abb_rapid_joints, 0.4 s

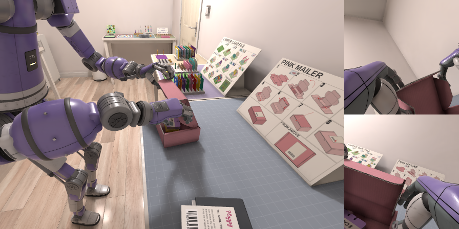R joints 42 43 -30 100 52 -26 13, 573 -153 904, 36 44 -83, 85 22 48, 35, tips 15 22 124, 21 72 125, 4 72 125, -13 73 121. L joints 28 29 -29 107 -2 3 33, 525 46 948, 70 -52 -48, -42 25 -88, 49, tips 15 -15 124, 21 -79 125, 4 -79 125, -13 -79 122. Torso joints 456. Base. Camera 551 -580 1214, 1 83 -56, 100 1 3
T_ROB_R: MoveAbsJ [42.4,43.5,-30.5,100.3,51.7,-26.2,13.0], vmax, fine, tool0;
T_ROB_R: g_MoveTo 35.0;
T_ROB_R: Set_thumb [14.8,21.9,124.4];
T_ROB_R: Set_index [21.1,71.6,125.5];
T_ROB_R: Set_middle [3.8,72.1,125.1];
T_ROB_R: Set_ring [-12.6,72.7,121.4];
T_ROB_L: MoveAbsJ [27.8,29.4,-28.9,107.4,-2.5,2.7,33.2], vmax, fine, tool0;
T_ROB_L: g_MoveTo 49.3;
T_ROB_L: Set_thumb [14.6,-14.8,124.2];
T_ROB_L: Set_index [20.9,-78.7,124.8];
T_ROB_L: Set_middle [3.9,-79.5,125.1];
T_ROB_L: Set_ring [-12.6,-79.0,121.6];
Set_torso [455.8];
Set_base [0.0,0.0,0.0];

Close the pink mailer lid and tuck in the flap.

T_ROB_R: MoveAbsJ [42.2,44.6,-32.2,98.1,54.5,-23.0,10.4], vmax, fine, tool0;
T_ROB_R: g_MoveTo 35.2;
T_ROB_R: Set_thumb [15.1,22.3,124.1];
T_ROB_R: Set_index [20.1,72.6,125.5];
T_ROB_R: Set_middle [3.8,72.2,125.0];
T_ROB_L: MoveAbsJ [22.2,24.2,-25.9,103.2,-9.3,15.4,24.3], vmax, fine, tool0;
T_ROB_L: g_MoveTo 44.5;
T_ROB_L: Set_thumb [15.1,-15.6,124.2];
T_ROB_L: Set_index [20.6,-76.3,124.5];
T_ROB_L: Set_middle [4.4,-74.6,125.2];
T_ROB_L: Set_ring [-12.5,-79.1,121.4];
Set_base [-0.1,0.0,0.0];
